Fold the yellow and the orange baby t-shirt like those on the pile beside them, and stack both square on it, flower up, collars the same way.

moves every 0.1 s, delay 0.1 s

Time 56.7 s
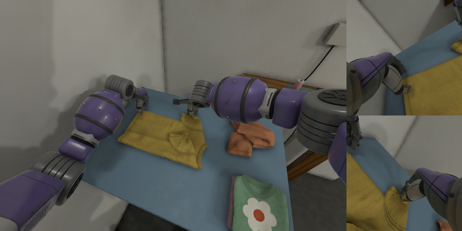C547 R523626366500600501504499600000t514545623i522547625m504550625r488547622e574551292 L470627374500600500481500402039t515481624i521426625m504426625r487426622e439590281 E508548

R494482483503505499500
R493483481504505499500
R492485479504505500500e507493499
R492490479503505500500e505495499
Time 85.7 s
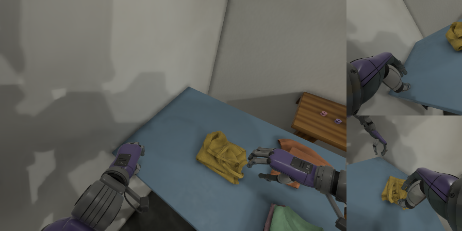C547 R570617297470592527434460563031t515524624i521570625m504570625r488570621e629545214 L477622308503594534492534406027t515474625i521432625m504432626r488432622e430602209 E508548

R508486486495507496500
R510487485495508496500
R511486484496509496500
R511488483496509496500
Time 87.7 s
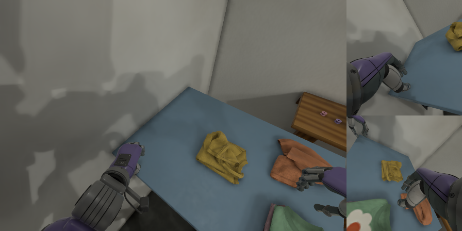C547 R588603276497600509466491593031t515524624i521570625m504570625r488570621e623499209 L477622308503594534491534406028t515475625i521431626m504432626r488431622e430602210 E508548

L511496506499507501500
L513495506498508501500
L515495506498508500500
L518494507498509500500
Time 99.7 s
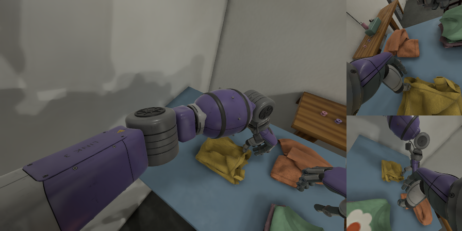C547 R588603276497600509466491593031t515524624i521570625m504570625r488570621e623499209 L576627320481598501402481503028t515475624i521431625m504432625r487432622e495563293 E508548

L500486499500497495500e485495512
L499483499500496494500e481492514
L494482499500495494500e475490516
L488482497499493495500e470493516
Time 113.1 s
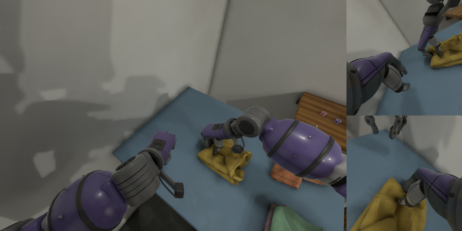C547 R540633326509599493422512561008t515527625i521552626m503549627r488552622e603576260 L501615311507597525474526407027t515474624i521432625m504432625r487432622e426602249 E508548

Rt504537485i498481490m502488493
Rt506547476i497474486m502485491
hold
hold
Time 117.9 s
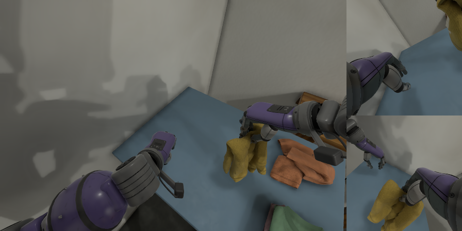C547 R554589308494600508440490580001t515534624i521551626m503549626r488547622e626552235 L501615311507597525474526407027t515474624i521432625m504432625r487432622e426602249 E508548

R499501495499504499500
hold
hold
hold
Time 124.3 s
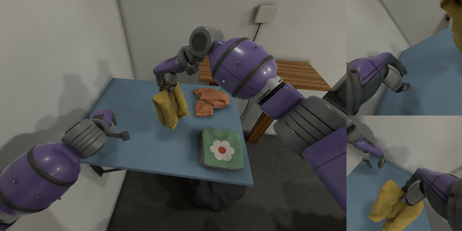C547 R496589358492600504410491542001t515534624i521551626m503549626r488547622e568557292 L449615335493596525525526407027t515474624i521432625m504432625r487432622e407591246 E508548

hold
hold
hold
hold
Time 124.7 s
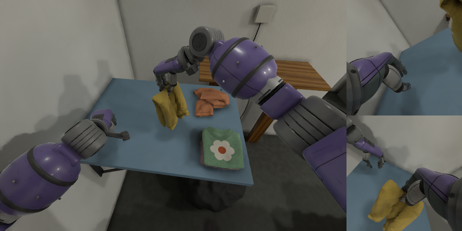C547 R496589358492600504410491542001t515534624i521551626m503549626r488547622e568557292 L449615335493596525525526407027t515474624i521432625m504432625r487432622e407591246 E508548

hold
hold
hold
hold
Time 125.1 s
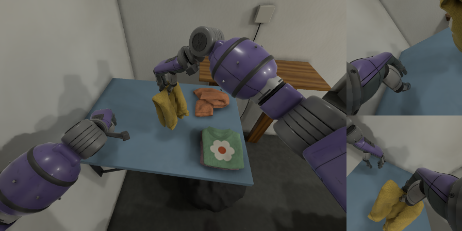C547 R497589358492600504410491542001t515534624i521551626m503549626r488547622e568557292 L449615335493596525525526407027t515474624i521432625m504432625r487432622e407591246 E508548

R500500497500503500500 L499500502
R500500493500506500500 L498500505
R499500491499507499500 L497500507499500500500
R499500490499508499500 L497501508
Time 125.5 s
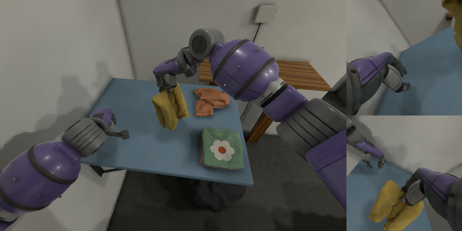C547 R496589356493600504413492548001t514534624i521551626m503549626r488547622e570559291 L449615337493597525525526407027t515474624i521432625m504432625r487432622e407591247 E508548

R499500489499510499500t507544476 L496501509
R500500488499511499500 L497501510499500499500
R500499487498512499500 L496500511
R499500486498512499500 L496501511498499500500
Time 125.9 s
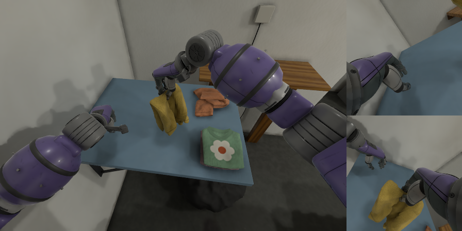C547 R496589351495600503421494561001t514534624i521551626m503549626r488547622e574560289 L447616341494597524526524406027t515474624i521432625m504432625r487432622e408590250 E508548

R499500485499513498500 L495501512
R499501484499514498500 L495501513499500500500
R499500484498515498500 L495501513499500499500
R499500483498516498500 L494501514
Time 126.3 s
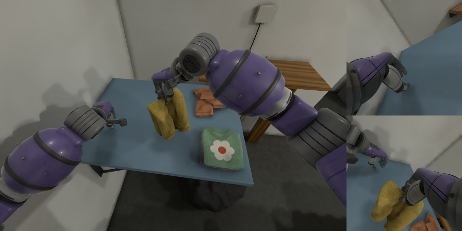C547 R496589344498600502434497575001t514534624i521550626m503549626r488547622e575562288 L445616346494598521526522406027t515474624i521432625m504432625r487432622e409590254 E508548

R499500483498516498500 L495500515498500499500
R499501483498515499500 L495501514498500500500
R499501483498515499500 L495501514498499500500
R499501482497516499500 L494502514
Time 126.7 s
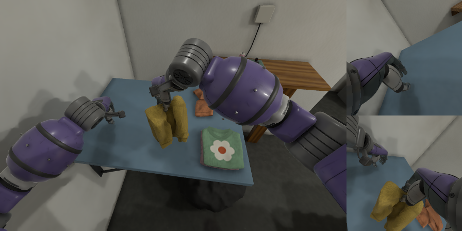C547 R496589337500600500453500588001t513534624i521550626m503549627r488547622e574564287 L443617352495598519527519406027t515474624i521432625m504432625r487432622e410589258 E508548

R500501483496516499500e494500502 L494501514499500500500
R500503483496515499500 L495500514499500499500
R500503485496514499500 L495500514
R499504485496514499500e493498503 L495501513499499500500
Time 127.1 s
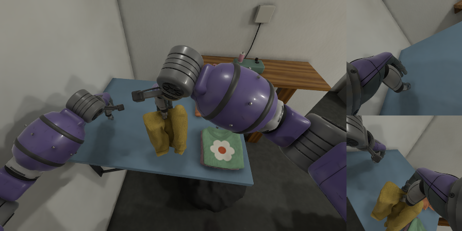C547 R496590330500600495473505596001t513534624i521550626m503549627r488547622e571565288 L441617358495598517527518405027t515474624i521432625m504432625r487432622e412588262 E508548

R499504485496514499500e495492505 L495501513498499500500
R500504486497513499500e497489506 L495501512
R500505487497512499500e498489505 L496500511499500500500
R500504488497511499500e497489505 L496501510
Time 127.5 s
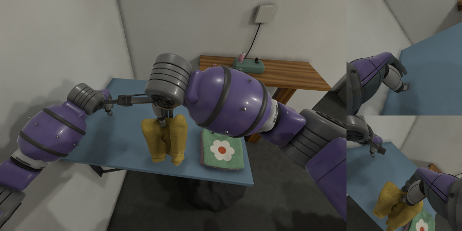C547 R496592324500600490492510599000t512534624i521550626m503550627r488547622e570562290 L438618363495599515528515405027t515474624i521432625m504432625r487432622e413587266 E508548

R500503489497510499500e497491504 L496500510499500499500
R500504491498509499500e496494503 L497502508
R500504492498508499500t509543476e497496503 L497500507
R500503493498507500500e497496503 L498500506
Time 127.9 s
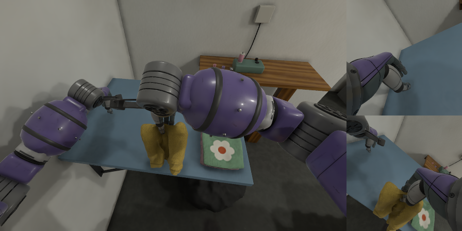C547 R496594319499599487506513599000t512535624i521550626m503550627r488547622e569559291 L437618366496599514528514405027t515474624i521432625m504432625r487432622e414587269 E508548

hold
R500500499 L500499502500500500500
hold
L500500500
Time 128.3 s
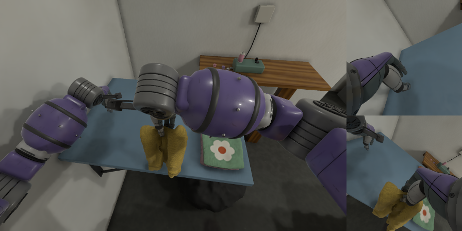C547 R496594318499599486509514599000t512535624i521550626m503550627r488547622e568558291 L437618367496599513528514405027t515474624i521432625m504432625r487432622e415586270 E508548

hold
hold
hold
hold
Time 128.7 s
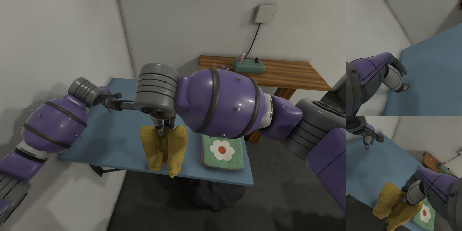C547 R496594318499599486509514599000t512535624i521550626m503550627r488547622e568558291 L437618367496599513528514405027t515474624i521432625m504432625r487432622e415586270 E508548

hold
hold
hold
hold
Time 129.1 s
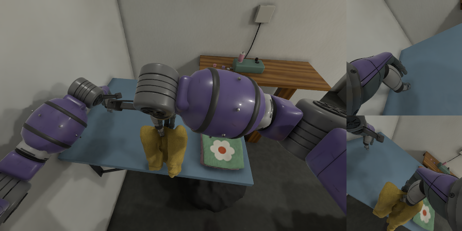C547 R496594318499599486509514599000t512535624i521550626m503550627r488547622e568558291 L437618367496599513528514405027t515474624i521432625m504432625r487432622e415586270 E508548

R501503503499501500500e501497501
R501506506498501500500e501494501
R501508509498502500500e501494501
R501508510498502500500e501495501
R502510511497502500500e500498501
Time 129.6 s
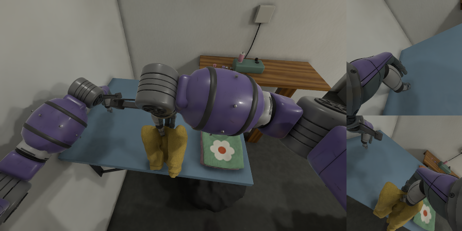C547 R496597321498599484511516598000t512535624i521550626m503550627r488547622e569556292 L437618367496599514528514405027t515474624i521432625m504432625r487432622e415586270 E508548

R502511513497502501500
R502513514497501501500
R502514515
R502514516498500500500
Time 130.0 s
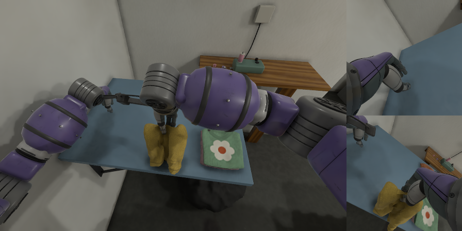C547 R497602326497598480512520597000t512535624i521550625m503550627r488547622e568557292 L437618367496599513528514405027t515474624i521432625m504432625r487432622e415586270 E508548

R502515517498500500500
R503516517498500500500
R503517517498500501500
R502517517498500501500
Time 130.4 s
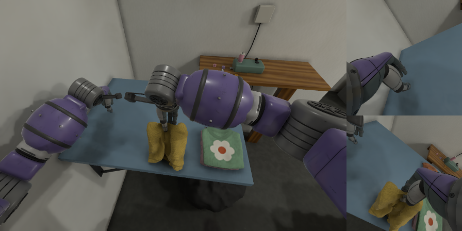C547 R498608333497597477512523596000t512535624i521550625m503550627r488547622e567559291 L437618367496599513528514405027t515474624i521432625m504432625r487432622e415586270 E508548

R502517516498500500500
R502518516
R502518516499500500500
R502518515499500501500
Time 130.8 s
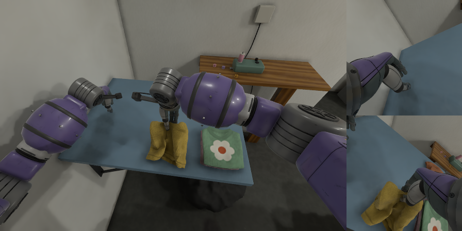C547 R499615340497597474512526596000t512535624i521550625m503550627r488547622e563561291 L437618367496599513528514405027t515474624i521432625m504432625r487432622e415586270 E508548

R502517514
R502517513
R502517513500500500500
R502516511e491501501
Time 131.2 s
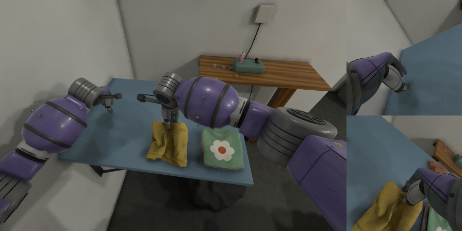C547 R500623346496596473512527595000t512535624i521550625m503550627r488547622e559563291 L437618367496599513528514405027t515474624i521432625m504432625r487432622e415586270 E508548

R501514510
R501513509
R501513507
R501511506
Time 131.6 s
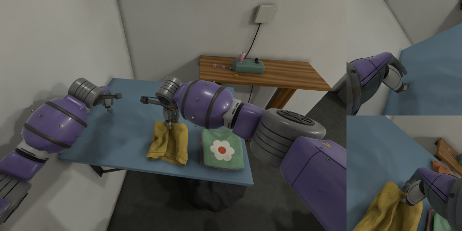C547 R500629350496596473512528595000t512535624i521550625m503550627r488547622e556564291 L437618367496599513528514405027t515474624i521432625m504432625r487432622e415586270 E508548

R501509506
hold
hold
R500500500
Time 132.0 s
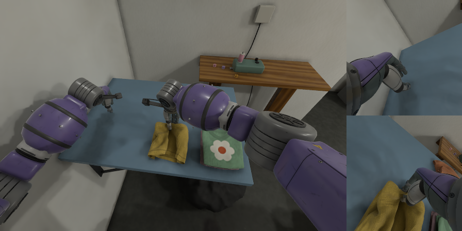C547 R500631352496596473512527595000t512535624i521550625m503550627r488547622e554565290 L437618367496599513528514405027t515474624i521432625m504432625r487432622e415586270 E508548

hold
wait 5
R500500502t509541478i497475486m502486491r499502500
R500500504t506523490i499492495m501500496r499512502
R500499504t504495499i500518501m500519499r499523501
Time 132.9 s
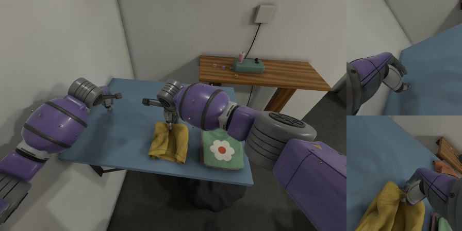C547 R500632353496596473512527595001t512535624i521551626m504551626r487550622e553565290 L437618367496599513528514405027t515474624i521432625m504432625r487432622e415586270 E508548

R501499504t503480501i500527500m500529501r500529500
R501500504t503475502i499526499m501524499r501521499
R500500504501500500500m501514499r501510499
R500499504t500494500i500505500m500503499r501504499
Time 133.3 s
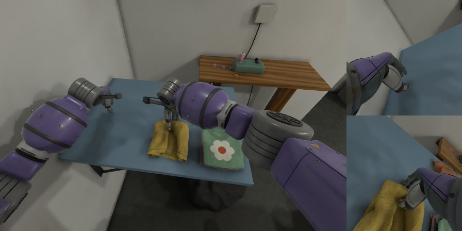C547 R501631354496596473512527596049t515515625i521579625m504579625r487578622e552564291 L437618367496599513528514405027t515474624i521432625m504432625r487432622e415586270 E508548

R501499504
R501500503
R500499503501500500500i500499500
R500495503
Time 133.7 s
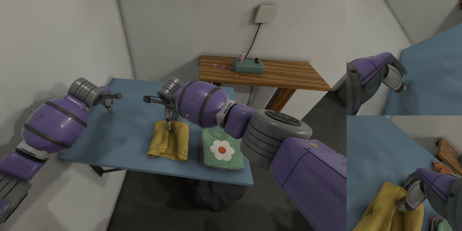C547 R501631356496597474512526596050t515514624i521579626m504579626r488580622e552564291 L437618367496599513528514405027t515474624i521432625m504432625r487432622e415586270 E508548

R501490502502499499500
R501487502503498499500
R501486501503498500500
R502485501503497500500
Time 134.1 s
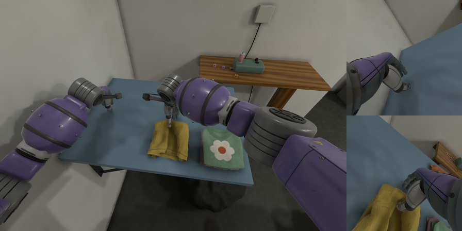C547 R501626357498597478510523597049t515514624i521579626m504579626r488580622e554562291 L437618367496599513528514405027t515474624i521432625m504432625r487432622e415586270 E508548

R504486500504495500500
R508486497504492500500
R513486495504491500500e528494499
R517487493504491500500e532494498
